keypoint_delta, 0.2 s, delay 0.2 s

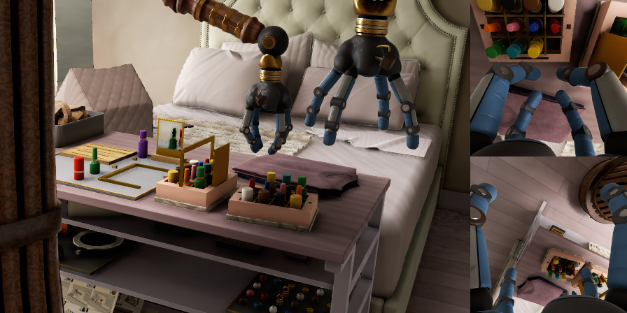R 255 227 1096, 0 100 0, -77 0 64, 195, tips 0 -110 179, 109 0 179, 0 109 179, -109 0 179. L 108 382 1540, 1 100 1, -87 1 -49, 42, tips 0 31 179, 31 0 178, -1 -31 178, -31 0 179. Base. Camera 553, 2 26 96, 100 -6 0

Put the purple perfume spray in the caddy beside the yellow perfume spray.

R500500500500499500500500500t500500500m500500500 L415477584498498499498500499i500500501m500500500r500500500 B500500500
